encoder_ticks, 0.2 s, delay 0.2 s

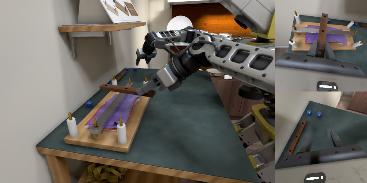R joints 103 39 -99 92 60 -101 -78, 561 -296 88, 38 -54 -75, -82 -58 0, 60. L joints 156 81 -140 138 69 -57 -128, 437 263 141, 78 -16 -61, -20 -98 0, 27. Torso joints 256. Base. Camera 335 738 342, 23 -89 -39, -97 -23 -3
3222,2497,927,3094,2727,903,1166,60,3824,2970,460,3613,2830,1401,591,27,256,0,0,2048

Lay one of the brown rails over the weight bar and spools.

3201,2378,913,2944,2692,933,1151,60,3732,3031,555,3562,2821,1368,528,0,255,0,0,2048
